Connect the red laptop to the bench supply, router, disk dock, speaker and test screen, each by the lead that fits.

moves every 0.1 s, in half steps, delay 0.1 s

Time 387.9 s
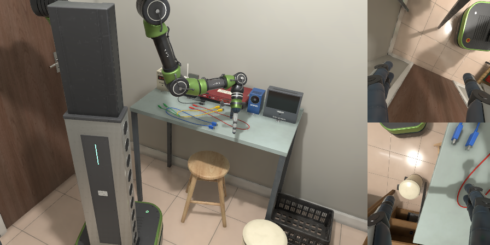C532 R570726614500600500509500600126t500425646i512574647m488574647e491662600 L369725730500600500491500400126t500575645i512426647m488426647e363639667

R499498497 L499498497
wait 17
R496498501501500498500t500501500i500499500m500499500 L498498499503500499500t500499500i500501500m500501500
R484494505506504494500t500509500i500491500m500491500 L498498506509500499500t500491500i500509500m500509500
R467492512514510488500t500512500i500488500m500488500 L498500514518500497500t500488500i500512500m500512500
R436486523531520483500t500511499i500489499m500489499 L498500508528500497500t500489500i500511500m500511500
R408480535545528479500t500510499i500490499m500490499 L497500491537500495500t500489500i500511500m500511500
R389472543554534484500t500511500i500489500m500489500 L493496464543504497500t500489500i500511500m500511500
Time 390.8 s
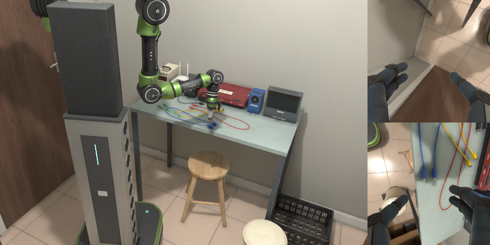C532 R541719628520590539537457582072t500455644i512543645m488543645e458666587 L367722725505592539482539410074t500547645i512455646m488455646e359660634

R396478552494540494500t500511489i500489490m500489490 L466428463529566526500t500488487i500511488m500511488
R414482543473536474500t500511494i500490495m500490495 L463422460521570532500t500489492i500511493m500511493
R435488531462528454500t500510498i500491498m500491498 L461420460507570536500t500489496i500510497m500510497
R450490524462522441500t500511499i500487499m500487499 L462420462494570538500t500491498i500511499m500511499
R460494519469518433500t500503498i500498499m500498499 L464420463488570538500t500498499i500501499m500501499
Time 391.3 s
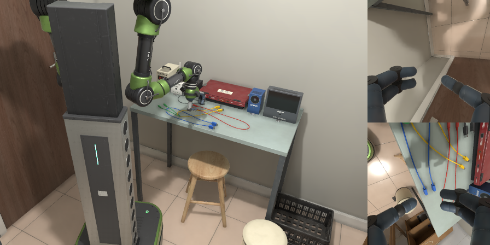C532 R521714639540588525553456572035t500473630i512525631m488525631e451663574 L360708718511585552437547438037t500528630i512474631m488474631e357665615

R465496518476516427500t500510495i500493497m500493497 L463420465486572537500t500493497i500504498m500504498
R468496515487512424500t500505500i500496500m500496500 L462420462485572533500t500497500i500503500m500503500
R468496513498510423500t500503502 L462420462482574530500t500496501i500504501m500504501
R469498511509508423500t500500501i500499501m500499501 L462418462479574527500t500497501i500504501m500504501
R464498513516506425500t500510495i500493497m500493497 L462418462479576525500t500492496i500505498m500505498
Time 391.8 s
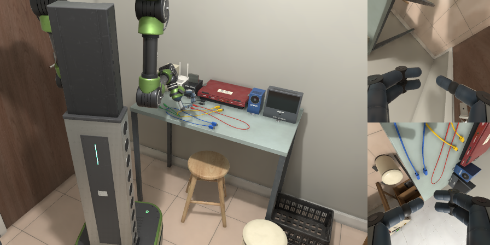C532 R514713642581558504535445575016t500483629i512516630m488516630e463663568 L352691710513592536405522478023t500521629i512480630m488480630e357665613

R453494520528506440500t500504498i500498499m500498499 L462418462485578520500t500498500i500502500m500502500
R436488529540506463500t500507497i500494498m500494498 L462418462493578515500t500501501
R416480538546506494500t500495503i500502502m500502502 L460418462501580511500i500499501m500499501
R403474544547504524500i500503502m500503502 L459418459508580507500
R405472545541506549500t500495503 L459418457513582506500
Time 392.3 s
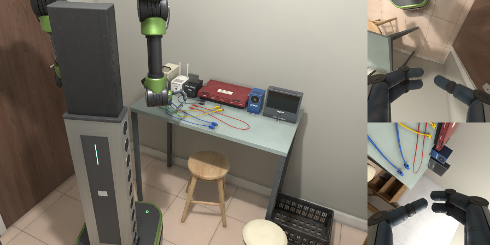C532 R504710648597522507514421560005t500489626i512511629m488511629e470664572 L344673703515597520406508532017t500518629i512483630m488483630e356665614

R415472541536508564500 L461418458516580503500
R417472542533510568500 L464424463514574502500
R411470547534512564500 L468434469513564500500
R398468553536514558500 L477456480508542501500
R393468555534516556500 L489478488504522499500
